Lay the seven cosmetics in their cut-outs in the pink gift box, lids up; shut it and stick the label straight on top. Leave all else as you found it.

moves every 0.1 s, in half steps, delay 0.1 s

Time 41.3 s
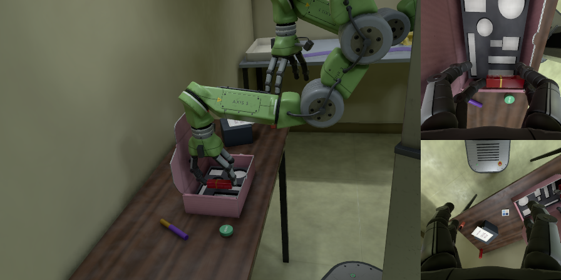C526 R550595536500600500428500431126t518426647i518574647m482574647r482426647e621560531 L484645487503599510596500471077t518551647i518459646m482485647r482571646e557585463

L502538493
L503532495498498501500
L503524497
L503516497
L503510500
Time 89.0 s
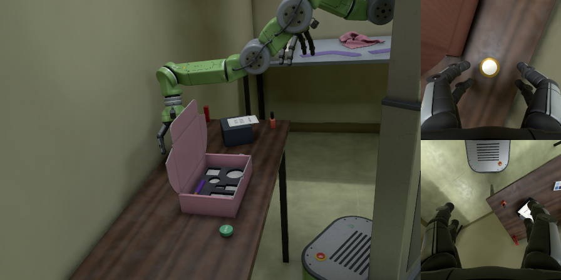C526 R572595608500600500427500431126t518426647i518574647m482574647r482426647e644560604 L456648546501594466400500496083t519554647i518455647m482459647r482557647e529575549

L513536481
L516542479
L513540481
L511534486
L507524489
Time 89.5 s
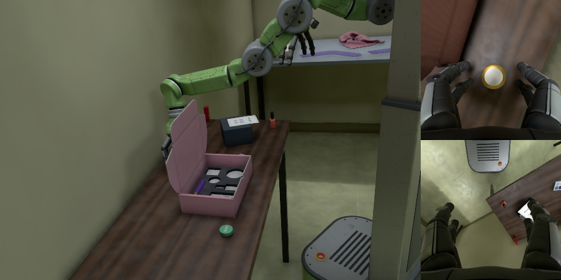C526 R572595608500600500427500431126t518426647i518574647m482574647r482426647e644560604 L458658542501594466400500496083t519554647i518455647m482459647r482557647e530576547

L505516493
L502506496
L503504497
hold
hold
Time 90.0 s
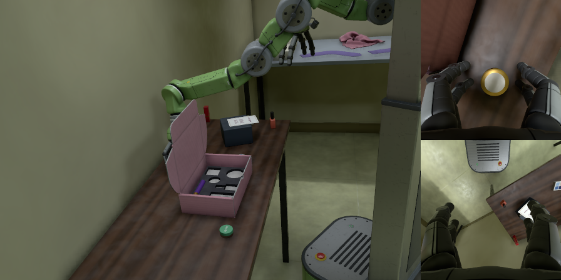C526 R572595608500600500427500432126t518426647i518574647m482574647r482426647e644560604 L459661540501594466400500496083t519554647i518455647m482459647r482557647e529576546

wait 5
Lt500507500m500510500r500488501
hold
Lt500506500m500510500r500488501
Lt500506500m500509500r500491500
Lt500506500m500508500r500493500
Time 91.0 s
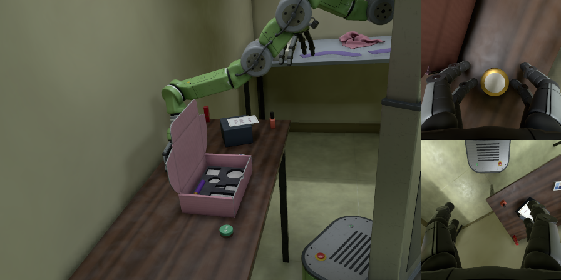C526 R572595608500600500427500431126t518426647i518574647m482574647r482426647e644560604 L459661541501594466400500496090t519561647i518455647m482469647r482546648e529576546

Lt500505500r500495499
Lr500496499
Lm500506499r500496499
Lm500508498r500494499
Lm500509498r500493499
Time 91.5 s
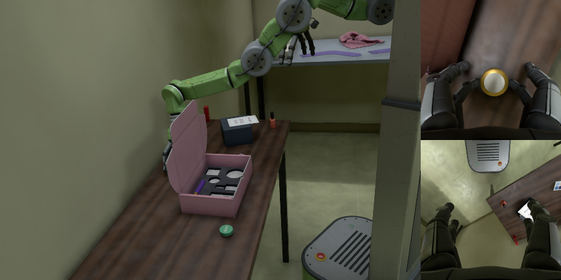C526 R572595608500600500427500431126t518426647i518574647m482574647r482426647e644560604 L459661541501594466400500496096t519567647i518455647m482474647r482542647e529576546

Lm500509498r500492499
Lm500510497r500490499
L503496500r500488499
L503492500
L503488500
L503478500
L505468503
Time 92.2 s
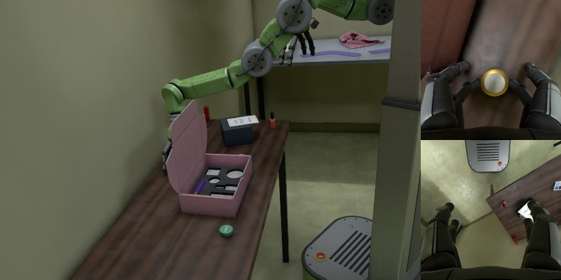C526 R572595608500600500427500431126t518426647i518574647m482574647r482426647e644560604 L459660541501594466400500496096t519567647i518455647m482474647r482541647e530576546

L508456519501490502500
L515452537503480503500
L517452556507470505500
L523458566508464507500
L522462572509462505500
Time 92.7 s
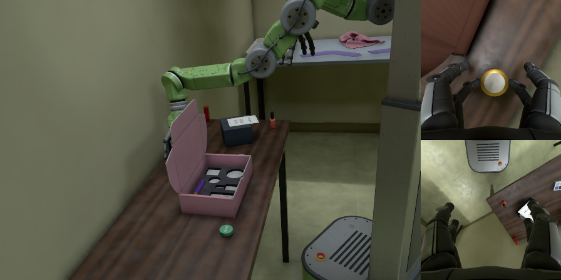C526 R572595608500600500427500431126t518426647i518574647m482574647r482426647e644560604 L461649549503595469402497481096t519567647i518455647m482474647r482541647e534578549

L524464574508462504500
L522462572508460504500
L526466569507460502500
L532470559507460502500
L539474545507460502500
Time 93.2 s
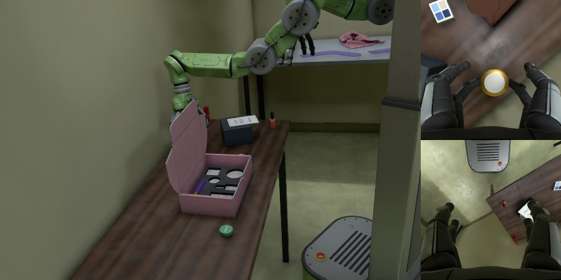C526 R572595608500600500427500431126t518426647i518574647m482574647r482426647e644560604 L467640568508597477414495448096t519567647i518455647m482474647r482541647e535576554

L551480528507460502500
L561486515507460499500
L570492497506460498500e548528479
L575496485504460499500e555532473
L581502476503460497500
